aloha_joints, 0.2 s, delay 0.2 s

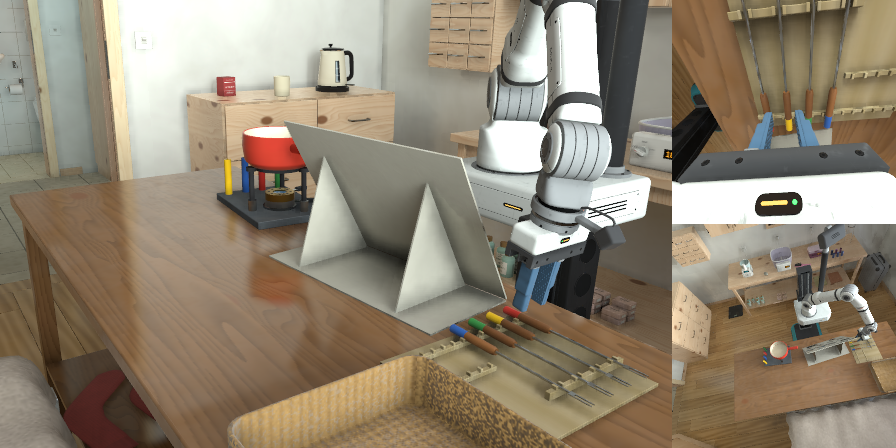R joints -48 45 96 -10 47 -35, 438 386 73, 0 -18 -98, 100 1 0, 30. Torso joints 513. Base. Camera 1126 914 449, -53 -79 -31, -83 55 1
[-0.846, 0.787, 1.683, -0.166, 0.818, -0.613, 0.27, 0.513, 0.000, 0.000, 0.000]

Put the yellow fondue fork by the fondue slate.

[-0.842, 0.795, 1.678, -0.168, 0.810, -0.615, 0.27, 0.513, 0.000, 0.000, 0.000]
